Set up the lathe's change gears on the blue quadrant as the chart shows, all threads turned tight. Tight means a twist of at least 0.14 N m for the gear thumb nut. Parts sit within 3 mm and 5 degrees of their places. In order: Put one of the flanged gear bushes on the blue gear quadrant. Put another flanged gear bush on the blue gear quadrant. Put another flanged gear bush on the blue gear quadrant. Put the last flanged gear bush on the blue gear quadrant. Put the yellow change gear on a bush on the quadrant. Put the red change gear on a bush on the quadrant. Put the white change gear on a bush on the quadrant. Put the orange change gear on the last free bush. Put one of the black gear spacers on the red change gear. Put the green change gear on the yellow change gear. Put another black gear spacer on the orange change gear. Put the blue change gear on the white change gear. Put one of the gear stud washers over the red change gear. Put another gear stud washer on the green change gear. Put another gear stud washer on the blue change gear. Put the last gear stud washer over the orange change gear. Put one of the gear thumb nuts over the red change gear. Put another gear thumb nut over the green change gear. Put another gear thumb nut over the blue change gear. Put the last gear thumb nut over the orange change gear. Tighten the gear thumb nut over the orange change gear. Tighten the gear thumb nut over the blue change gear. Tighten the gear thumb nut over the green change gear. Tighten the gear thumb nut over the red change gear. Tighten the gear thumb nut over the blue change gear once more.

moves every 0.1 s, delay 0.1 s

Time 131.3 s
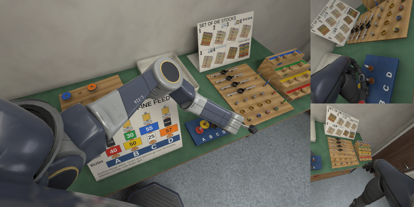C555 R632566286500600500540500592096t515488623i521606624m504606625r487607622l472604602e624568205 L573664340491600503467500406010t517471607i518437608m506455563r490458556l478458551e503569322 E524556

L498509499
L498509500
L499507500
L499507499e504504495
L499507499e504503495
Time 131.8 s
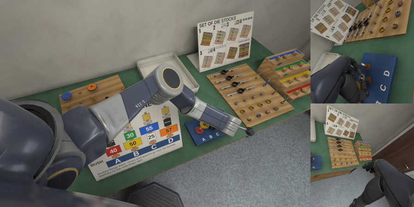C555 R632566286500600500540500592096t515488623i521606624m504606625r487607622l472604602e624568205 L573669340491600503467500406010t517471607i518437608m506455563r490458556l478458551e504573320 E524556

L499507500
L498508500
L498507500
L499505499
L499505499
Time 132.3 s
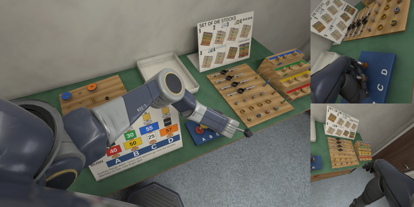C555 R632566286500600500540500592096t515488623i521606624m504606625r487607622l472604602e624568206 L574672340491600503467500406010t518471607i518437608m506455561r490458556l478458551e505575318 E524556

hold
hold
hold
hold
hold
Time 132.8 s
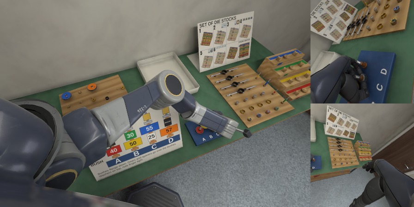C555 R632566286500600500540500592096t515488623i521606624m504606625r487607622l472604602e624568206 L574673340491600503467500406010t518471607i518437608m506455561r490458556l478458551e505576318 E524556

L499499500500500500500
hold
hold
hold
Lt500497498i500504498
Lt500499500i500501500
